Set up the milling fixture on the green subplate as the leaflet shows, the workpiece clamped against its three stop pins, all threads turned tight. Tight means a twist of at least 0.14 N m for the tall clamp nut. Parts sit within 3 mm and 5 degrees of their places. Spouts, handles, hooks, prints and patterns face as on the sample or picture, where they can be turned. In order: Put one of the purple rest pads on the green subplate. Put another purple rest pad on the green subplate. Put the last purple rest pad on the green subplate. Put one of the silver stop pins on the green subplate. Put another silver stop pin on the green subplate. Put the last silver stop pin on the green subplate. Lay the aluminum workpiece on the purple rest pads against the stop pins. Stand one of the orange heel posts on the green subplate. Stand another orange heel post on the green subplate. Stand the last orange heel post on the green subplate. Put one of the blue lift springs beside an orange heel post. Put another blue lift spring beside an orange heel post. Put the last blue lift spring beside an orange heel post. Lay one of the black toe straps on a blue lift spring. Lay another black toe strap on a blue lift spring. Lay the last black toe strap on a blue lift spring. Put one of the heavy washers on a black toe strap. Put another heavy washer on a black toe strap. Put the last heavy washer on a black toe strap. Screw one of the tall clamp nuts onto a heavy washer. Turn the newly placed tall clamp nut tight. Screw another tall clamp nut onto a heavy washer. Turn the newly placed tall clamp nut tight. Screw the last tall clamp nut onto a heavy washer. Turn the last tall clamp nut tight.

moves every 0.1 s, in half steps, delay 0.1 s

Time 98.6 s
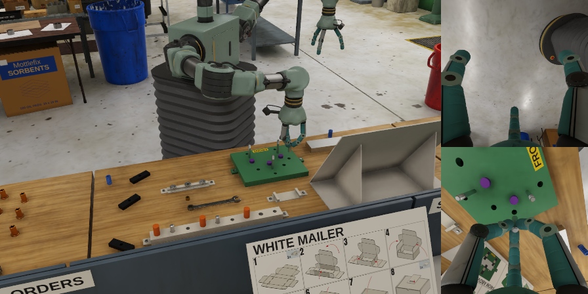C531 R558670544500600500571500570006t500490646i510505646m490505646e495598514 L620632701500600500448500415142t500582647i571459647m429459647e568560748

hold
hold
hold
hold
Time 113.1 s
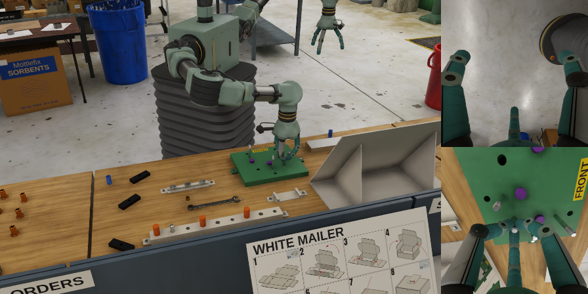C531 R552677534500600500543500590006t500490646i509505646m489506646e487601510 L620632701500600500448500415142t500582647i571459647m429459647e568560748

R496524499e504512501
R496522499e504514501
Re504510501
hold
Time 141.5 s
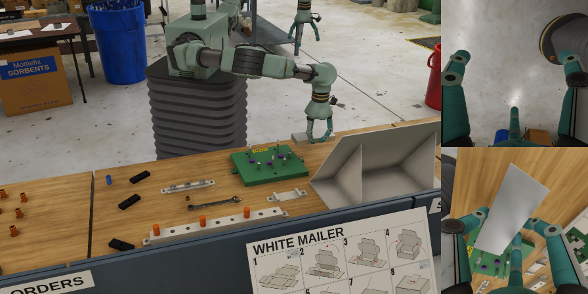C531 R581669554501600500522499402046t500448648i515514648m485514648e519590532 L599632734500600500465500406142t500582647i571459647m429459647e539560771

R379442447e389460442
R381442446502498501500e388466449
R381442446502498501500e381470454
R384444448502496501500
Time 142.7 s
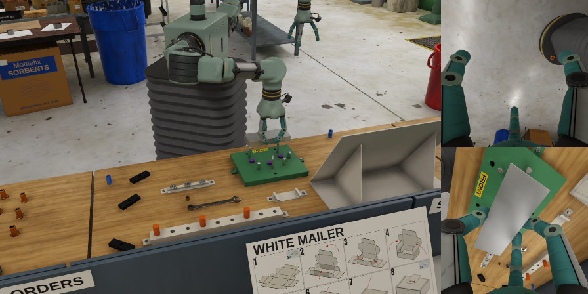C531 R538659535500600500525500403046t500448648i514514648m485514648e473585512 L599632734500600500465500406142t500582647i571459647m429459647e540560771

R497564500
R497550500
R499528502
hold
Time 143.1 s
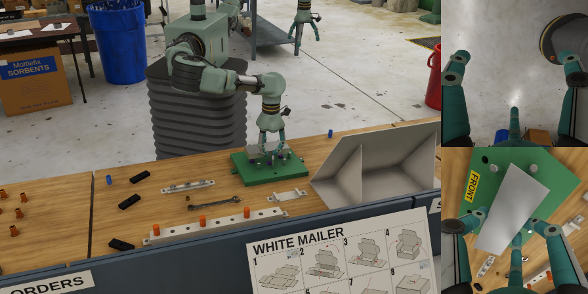C531 R538669535500600500525500403046t500448648i514514648m485514648e474591512 L599632734500600500465500406142t500582647i571459647m429459647e540560771

R499500502
hold
hold
R500500500500498500500
R500506500
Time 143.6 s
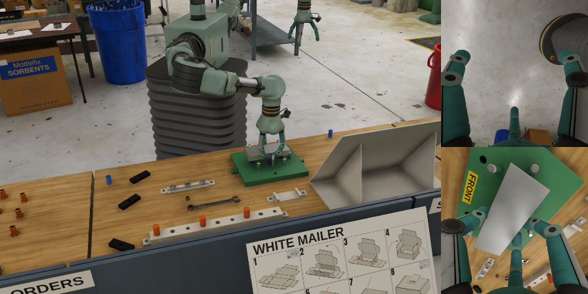C531 R539672535500600500525500403046t500448648i514514648m485514648e475592512 L599632734500600500465500406142t500582647i571459647m429459647e540560771

R500514500
R499518502
R500518500
R501514498
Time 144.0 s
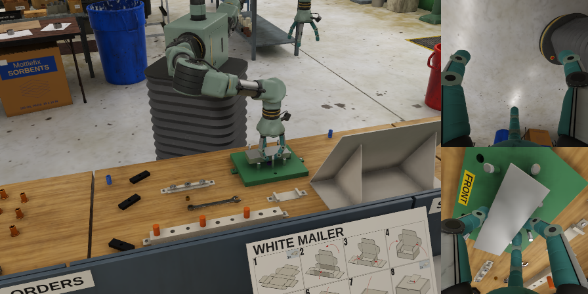C531 R539675535500600500526500403046t500448648i514514648m485514648e476593512 L599632734500600500465500406142t500582647i571459647m429459647e540560771

R504506498
R504502498
R504500498
R501500498
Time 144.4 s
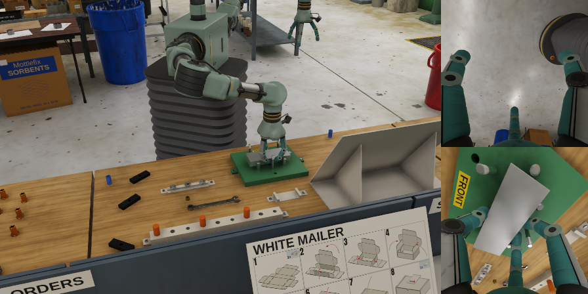C531 R540677534500600500526500403046t500448648i514514648m485514648e477594512 L599632734500600500465500406142t500582647i571459647m429459647e540560771

hold
hold
hold
Rt500490499i507504499m493504499
Rt500485498i506504499m494504499
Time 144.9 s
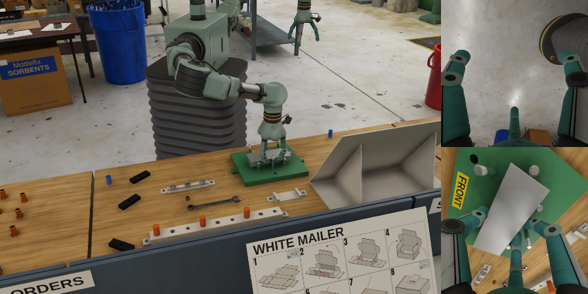C531 R540677534500600500526500403046t500447648i514514648m485514648e477594512 L599632734500600500465500406142t500582647i571459647m429459647e540560771

Rt500482498i506504499m494504499
R497500500t500491499i508504500m492504500
Rt500507500i510503500m491503500
Rt500514500i508501500m492501500
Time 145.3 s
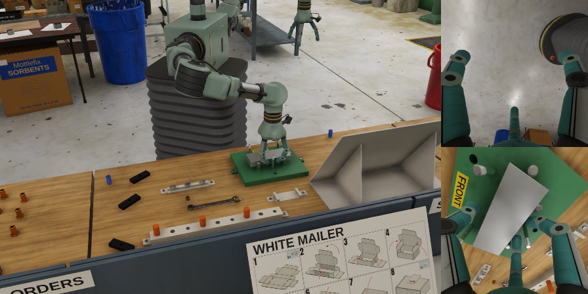C531 R540677534500600500526500403068t500431647i522518647m477518647e477594512 L599632734500600500465500406142t500582647i571459647m429459647e540560771

Rt500513500i505499500m495499500
Rt500508500
Ri501499500
Rt500506500
Rt500508500
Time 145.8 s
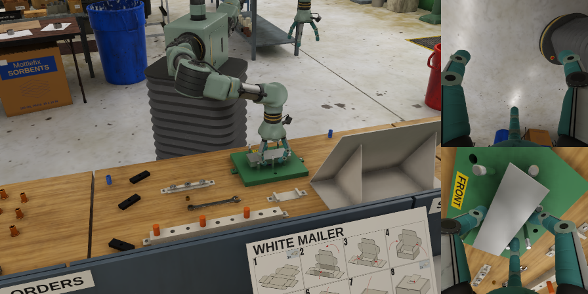C531 R540678534500600500526500403066t500445647i529517647m471517647e477594512 L599632734500600500465500406142t500582647i571459647m429459647e540560771

Rt500510500
Rt500510499
Rt500510499
R500494497
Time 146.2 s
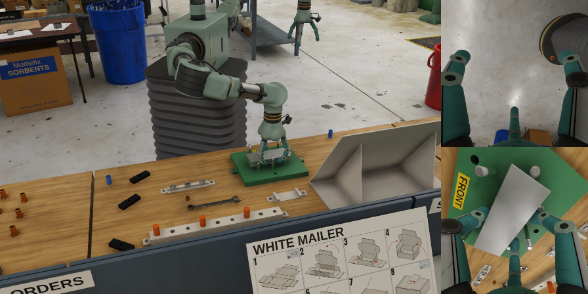C531 R540678535500600500526500403064t500448647i529517647m471517647e477594512 L599632735500600500465500406142t500582647i571459647m429459647e540560771

R498488499t500508499
R498472499t500507499i501499499m500499499
R498452499t500505499i501498499
R500440497t500503500i501497499m501498499
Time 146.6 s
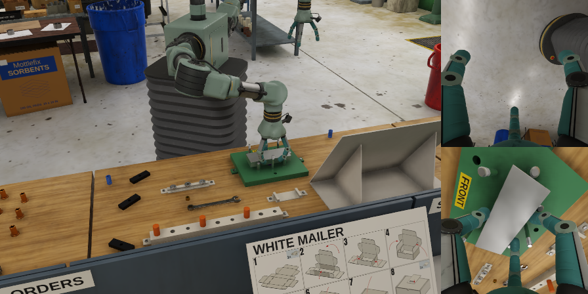C531 R540676535500600500526500403064t500449646i529518647m471518647e477594512 L599632734500600500465500406142t500582647i571459647m429459647e540560771

R498440499t500501500
R497456500t500496500i500500501
Rt500496500m500500501
R497490500t500496500i499501500
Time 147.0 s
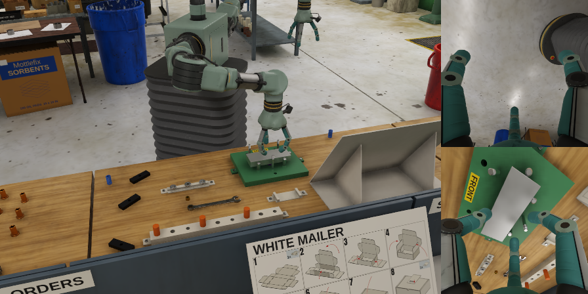C531 R540667534500600500526500403062t500451646i530516647m471516646e475590512 L599632734500600500465500406142t500582647i571459647m429459647e540560771

hold
hold
hold
R497488500
R497478500
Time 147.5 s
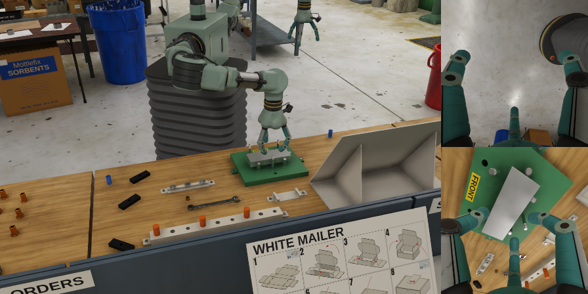C531 R540666534500600500526500403063t500448646i529516646m471516647e475590512 L599632734500600500465500406142t500582647i571459647m429459647e540560771

R497470500
R497472500
R499480502
hold
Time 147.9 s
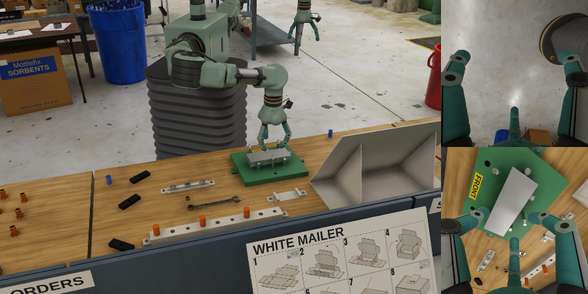C531 R540662534500600500526500403063t500448646i529516646m471516647e474588512 L599632734500600500465500406142t500582647i571459647m429459647e540560771

hold
hold
Rt500506500i512507500m489507499
Rt500497500i519511500m481511499
Rt500488500i524515500m476514499
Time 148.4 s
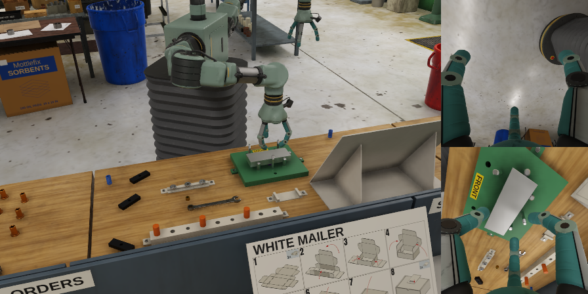C531 R540662535500600500526500403065t500448646i531517646m469517647e474588512 L599632734500600500465500406142t500582647i571459647m429459647e540560771

Rt500478500i525515500m477513500
Rt500474500i525515500m476514500
Rt500483501i519511500m481511500
hold
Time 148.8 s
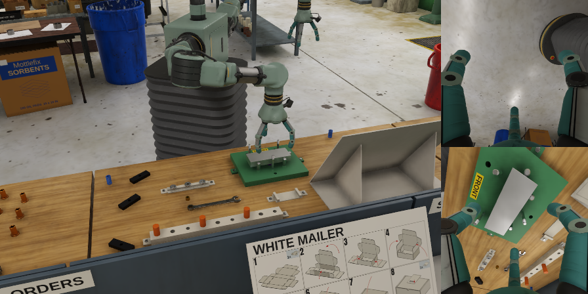C531 R540662535500600500526500403123t500429647i560535647m441534647e474588512 L599632734500600500465500406142t500582647i571459647m429459647e540560771

Rt500497500
Rt500497500
R497496500t500502500i497498500m503498500
R497492497t500514500i489494500m510494500
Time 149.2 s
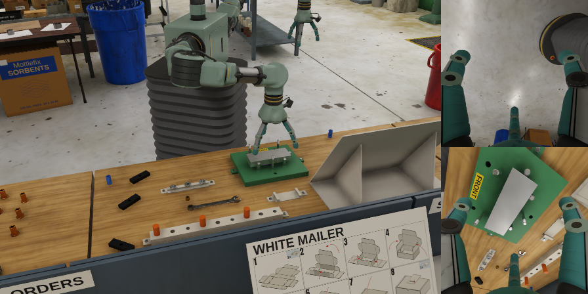C531 R540662535500600500526500403142t500419647i571541647m429541647e474588512 L599632734500600500465500406142t500582647i571459647m429459647e540560771

R495488493500502500500t500512500m510494500
R491490482500508500500t500509499i492495499m509495499
R486496467500514500500t500505499i492495499m509495499
R479500445500524500500t500505500i491495500m510495500
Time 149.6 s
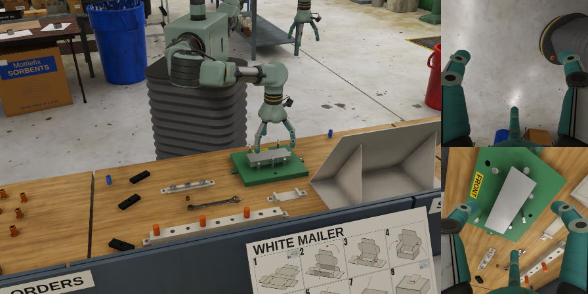C531 R540661534500600500525500403123t500431647i560535647m440534647e474588512 L599632734500600500465500406142t500582647i571459647m429459647e540560771

R471504426500532500500t500505500i490494500m511494500e458508493
R466504413500540500500t500506500i490494500m511494500e456514494
R464506406500542500500t500507500i490494500m510494500e458524493
R463506405500542500500t500508500i490494500m510494500
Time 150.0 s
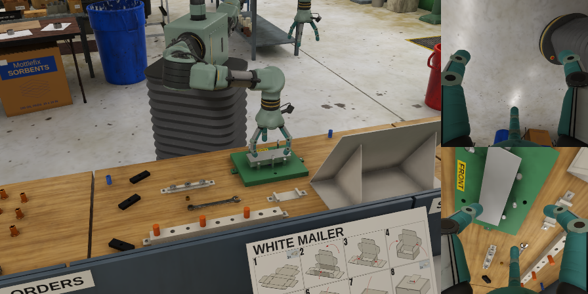C531 R536661523500600500508500400101t500438647i550529647m452528647e467589511 L599632734500600500465500406142t500582647i571459647m429459647e540560771

R463506405500542500500t500508500i490494500m510494500
R463504405498542499500t500508500i490494500m510494500
R463504405497544500500t500508500i490494500m510494500
R464504406499544502500t500509500i489494500m510494500
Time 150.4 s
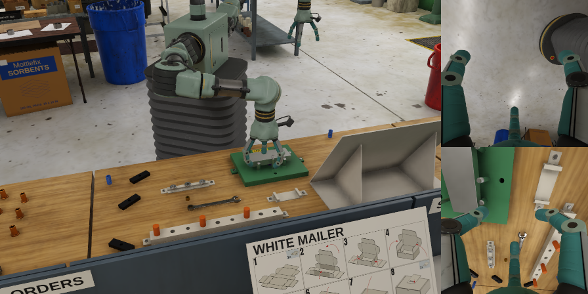C531 R530663506500600501483501401077t500447647i538522647m464521647e460594510 L599632734500600500465500406142t500582647i571459647m429459647e540560771

R464506406500542500500t500511500i489494500m510494500
R464506406500542500500t500512500i489494500m510494500
R464506406500542500500t500513500i494496500m504497500
R464504406499542502500t500513500i495497500m505497500
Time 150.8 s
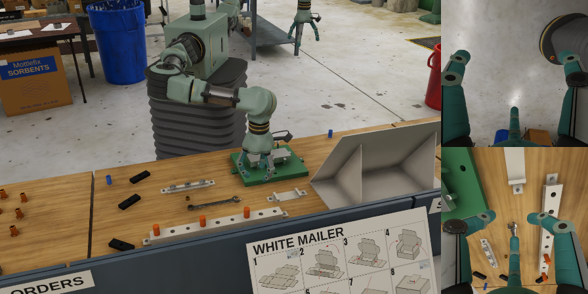C531 R525664492500600501462501407054t500458647i527516647m473515647e457596510 L599632734500600500465500406142t500582647i571459647m429459647e540560771

R464504409497542500500t500513500i496498500
R468504417497538500500t500505498i492495497m508496497
R472504429498534499500t500503500i498499500m502499500
R479508445498524499500t500505498i494496498m506497498
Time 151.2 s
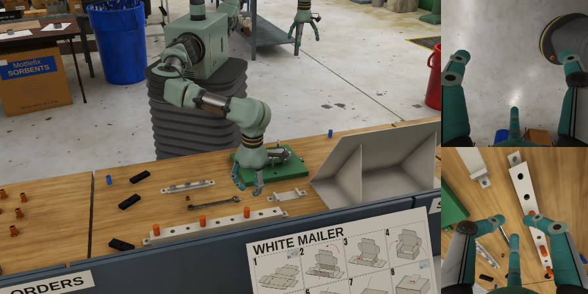C531 R519665475500600500438500421032t500474647i520512647m480511646e458597510 L599632734500600500465500406142t500582647i571459647m429459647e540560771

R483514459500518500500t500513496i488493494m512493494
R491522477t500501500i501500500m499500500
R493526489t500498502i506503502m495503502
R497522497i509505504
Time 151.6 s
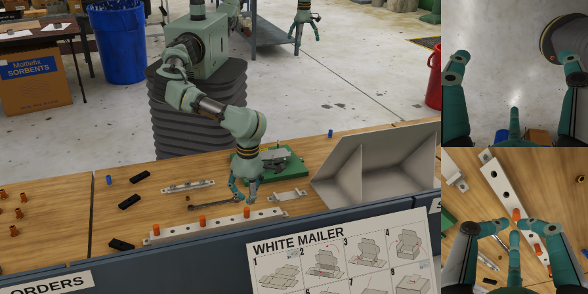C531 R516667467500600501430501429014t500482644i512507643m488507643e461598510 L599632734500600500465500406142t500582647i571459647m429459647e540560771

Rt500498501
hold
R499496502498500499500
hold
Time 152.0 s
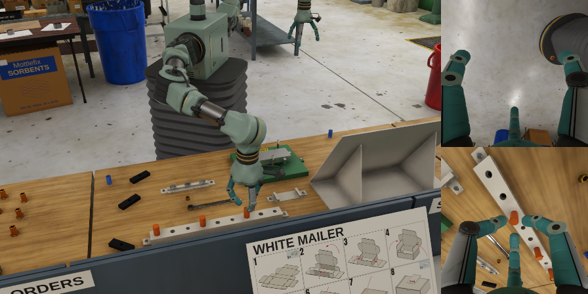C531 R516671466500600501429500430029t500477647i520511647m481511646e462599510 L599632734500600500465500406142t500582647i571459647m429459647e540560771

hold
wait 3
R499496504
hold
hold
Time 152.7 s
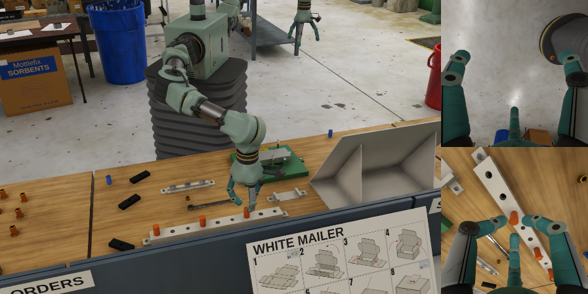C531 R516671466500600500429500430029t500477647i520511647m481511646e461599510 L599632734500600500465500406142t500582647i571459647m429459647e540560771

hold
R497506503
R497516503
R497522503
R499520502
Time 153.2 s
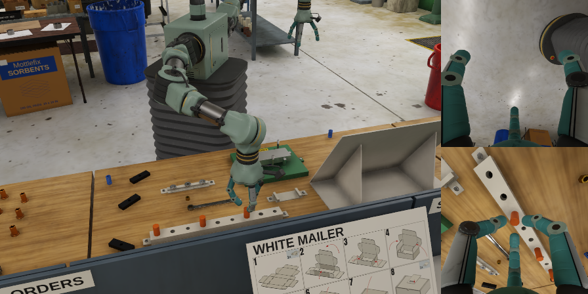C531 R516672466500600500429500430029t500477647i520511647m481511646e461599510 L599632734500600500465500406142t500582647i571459647m429459647e540560771

R499516502
R499512502
R496514502
R499514502
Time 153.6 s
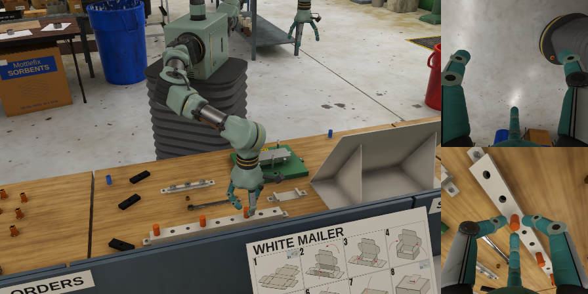C531 R516675466500600500429500430029t500477647i520511647m481511646e462601510 L599632734500600500465500406142t500582647i571459647m429459647e540560771

R499510502
hold
hold
hold
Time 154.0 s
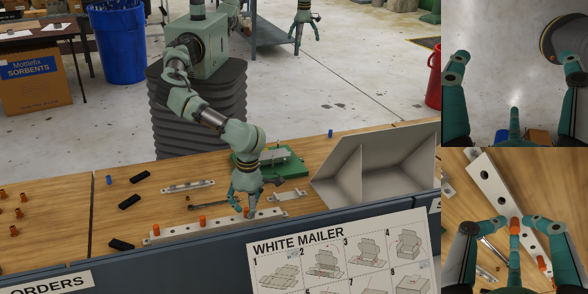C531 R516678466500600500429500430029t500477647i520511647m481511646e462602510 L599632734500600500465500406142t500582647i571459647m429459647e540560771

Rt500504500i496498500m503498500
Rt500505500
Rt500505500i495498500m504498500
Rt500505500i495498500m504498500
Rt500505500i495497500m504498500
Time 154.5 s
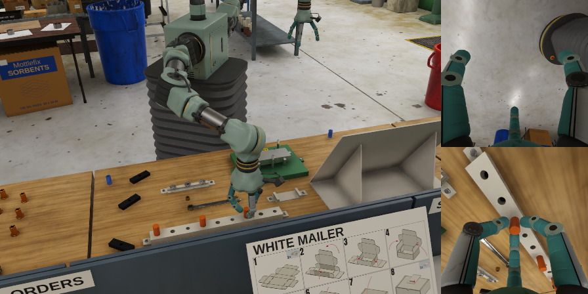C531 R516678466500600500429500430021t500482647i516509647m484509646e462602510 L599632734500600500465500406142t500582647i571459647m429459647e540560771

Rt500505500i495497500m504498500
Rt500505500i499499500m504498500
Rt500503498i496497497m503498498
Rt500506496i490494494m508495495
Rt500509495i486492492m511493493
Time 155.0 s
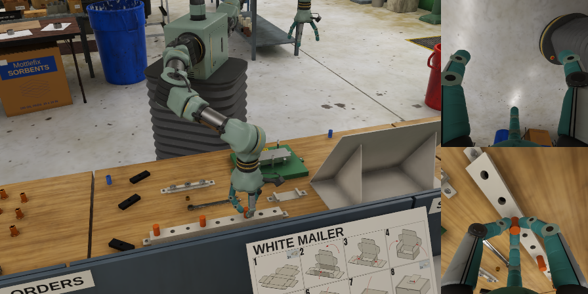C531 R516678466500600500429500430015t500486647i514508648m486508647e462602510 L599632734500600500465500406142t500582647i571459647m429459647e540560771

Rt500507496i490494494m509495495
Rt500507497i490494495
hold
Ri491495495
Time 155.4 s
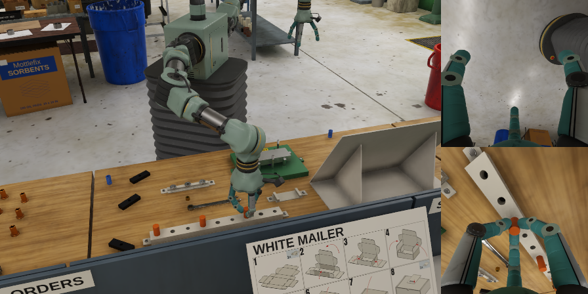C531 R516678466500600500429500430013t500486646i512507646m487507646e462602510 L599632734500600500465500406142t500582647i571459647m429459647e540560771

hold
hold
R499482502
R497468503
R499452504
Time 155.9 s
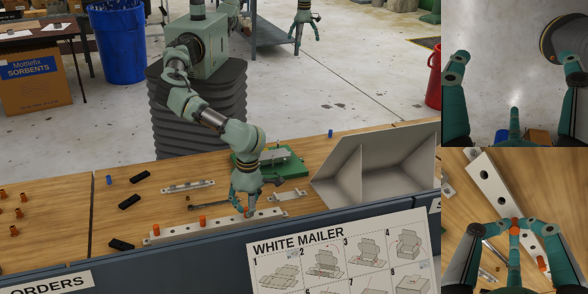C531 R516677466500600500429500430013t500486646i512507646m487507646e462602510 L599632734500600500465500406142t500582647i571459647m429459647e540560771

R499446507
R503450515500504500500
R508458528500508500500t500509496i489493494m511495494e494482500
R514472546500512500500t500510495i487493493m513494493e493486499
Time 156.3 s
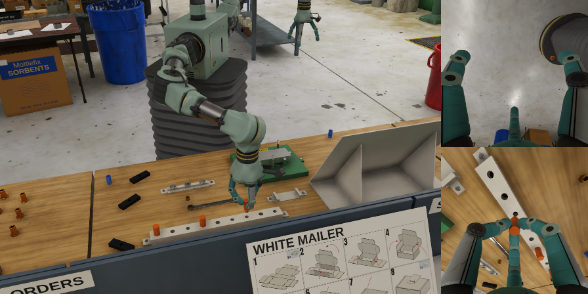C531 R516670467500600500429500430013t500486646i512507646m487507646e460599510 L599632734500600500465500406142t500582647i571459647m429459647e540560771

R519478561499516502500i487492493e489486501
R525484585499524502500
R532482604500530500500
R538480619502536501500
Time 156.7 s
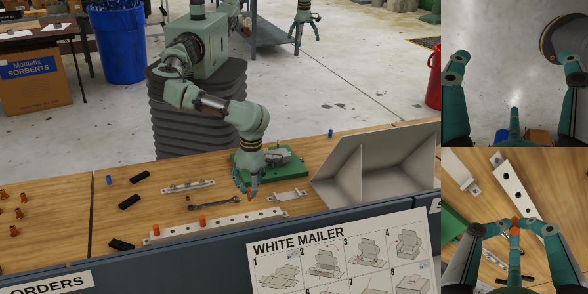C531 R519666476500600499423500437013t500486646i512507646m487508646e458597510 L599632734500600500465500406142t500582647i571459647m429459647e540559771

R540478626502538501500
R540478629500538500500
R542478630501538498500 L499498502
R542478630501538498500
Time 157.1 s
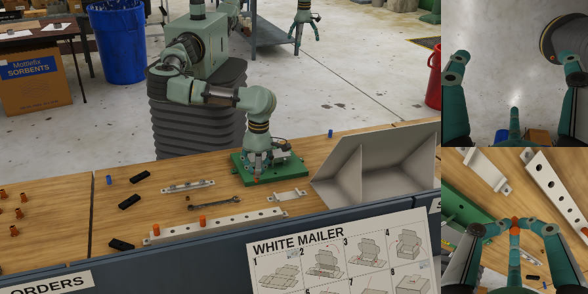C531 R525664493499600500412499452013t500486646i512507646m487508646e457596510 L599632734500600500465500406142t500582647i571459647m429459647e540559771

R542478630500540500500e546480502
R540478629500540500500
R540478629500540500500
R540478629503538500500
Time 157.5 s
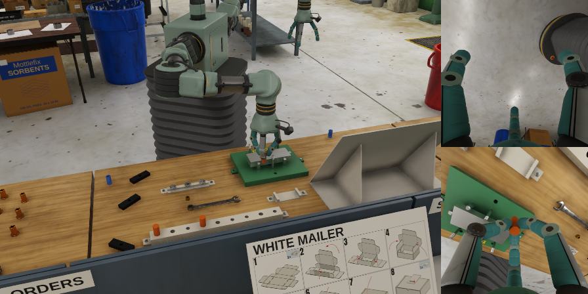C531 R533660518500600499403500475013t500486646i512507646m487508646e463594510 L599632734500600500465500406142t500582647i571459647m429459647e540559771

R540480629502538501500
R541480627502538501500
R541480624500538500500
R536482612501534498500
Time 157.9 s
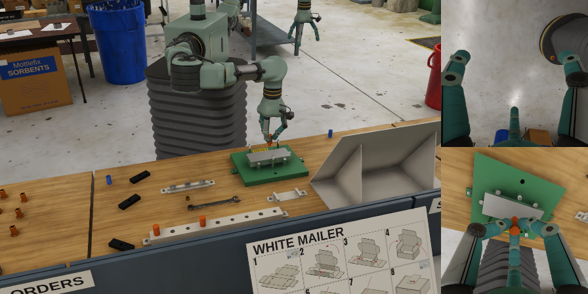C531 R539657537500600500400500494013t500486646i512507646m487508646e476591512 L599632734500600500465500406142t500582647i571459647m429459647e540559771

R529486596501528498500e576490522
R520502572501522498500e561494521
R516518553500516500500e550502516
R507540532
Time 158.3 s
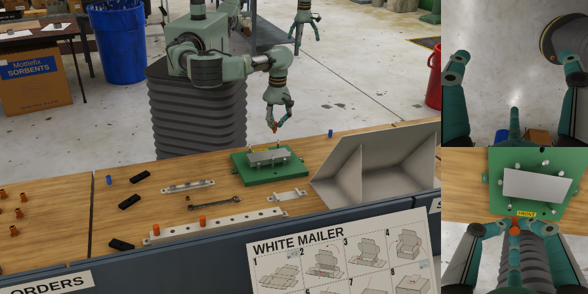C531 R546655556500600500401500514013t500486646i512507646m487508646e489589515 L599632735500600500465500406142t500582647i571459647m429459647e540559771

R503556515
R499568504
R498574499
R497566497i486493492
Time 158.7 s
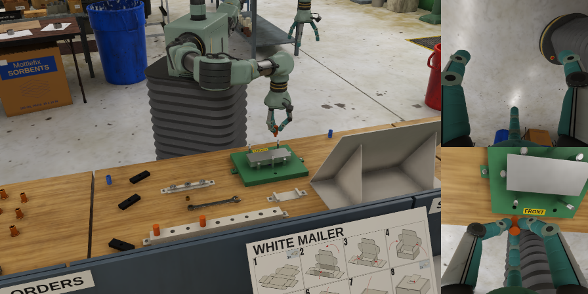C531 R547662561499600500402499518013t500486646i512507646m487508646e494593517 L599632735500600500465500406142t500582647i571459647m429459647e540560771

R497552497t500508496i488494493m511495494
R497530500t500506497i490495495m509496496
hold
hold
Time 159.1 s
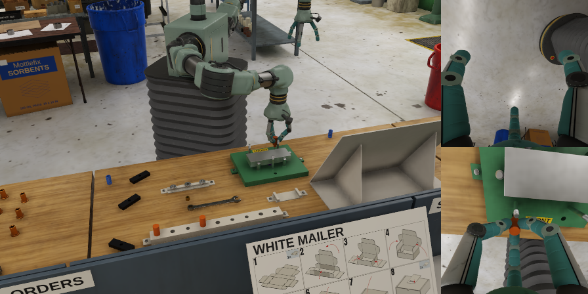C531 R547673561499600500402499518013t500486646i512507646m487508646e495599516 L599632734500600500465500406142t500582647i571459647m429459647e540560771

hold
Rt500508496i489494494m511495494
Rt500509496i488493493m512494493
Rt500510495i486493492m514493492
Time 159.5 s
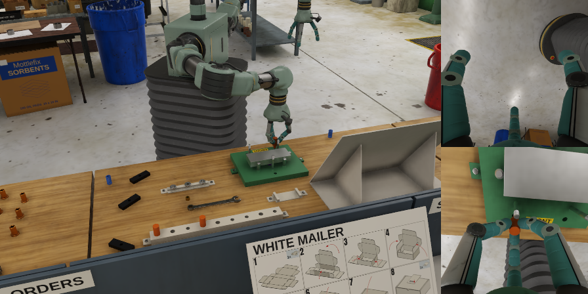C531 R547674561500600500402500518013t500486646i512507646m487508646e495599516 L599632734500600500465500406142t500582647i571459647m429459647e540560771

hold
R498498496m513494493
hold
hold
hold
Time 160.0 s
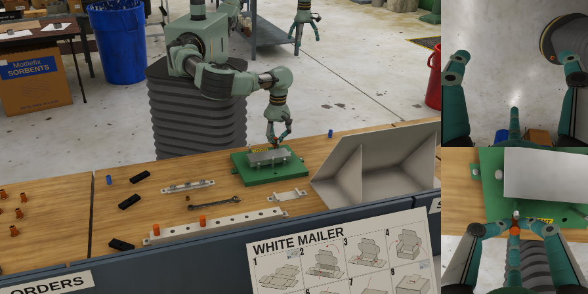C531 R547674561500600500402500518013t500486646i512508646m487508646e495599516 L599632734500600500465500406142t500582647i571459647m429459647e540560771

hold
R497502500
R497508500
R497512500
R497514500
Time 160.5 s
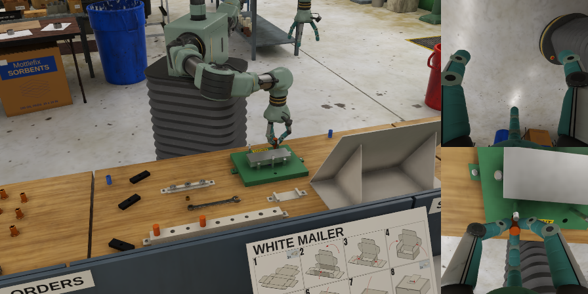C531 R547675560500600500402500518013t500487646i512508646m487508646e495599516 L599632734500600500465500406142t500582647i571459647m429459647e540560771

R498516499
R497516500
R497512500
hold
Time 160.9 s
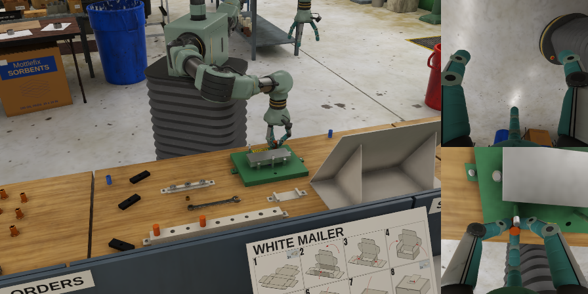C531 R547678560500600500402500518013t500487646i512508646m487508646e495601516 L599632734500600500465500406142t500582647i571459647m429459647e540560771

hold
R498498499
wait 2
Rt500505498i493496497m507497497
Rt500501500i499500500m501500500
Rt500498500i501501500m499501500
Rt500497500i502501500m498501500
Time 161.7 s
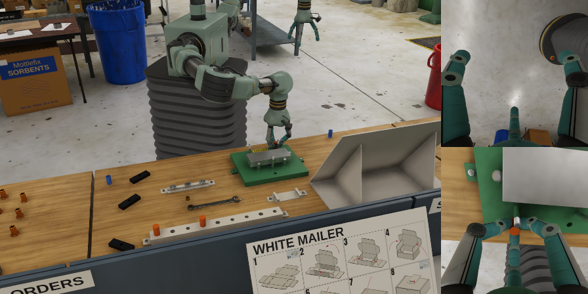C531 R547678560500600500402500518014t500486646i513508647m486508646e495601516 L599632735500600500465500406142t500582647i571459647m429459647e540560771

Rt500496499i503502499m497502499
Rt500494500i506503500m495503500
Rt500494500
Rt500496501
